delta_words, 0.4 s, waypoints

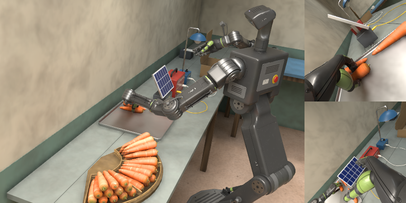R 323 527 1971, -82 49 -30, -21 24 95, 96, tips 15 -12 123, 21 106 124, 4 106 125, -13 107 122, -28 104 102. L -23 884 1856, -3 94 35, -25 33 -91, 26, tips 15 -27 124, 24 -68 125, 6 -66 125, -9 -40 63, -21 -40 56. Base. Camera 915, 4 41 91, 100 -9 0

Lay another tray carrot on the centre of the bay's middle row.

R right 0 tipaway 0 L left 8 up 74 near 26 tipnear 2 cw 1 close 14t501487496i499507498m500506498r500500496l500500497 B500500500
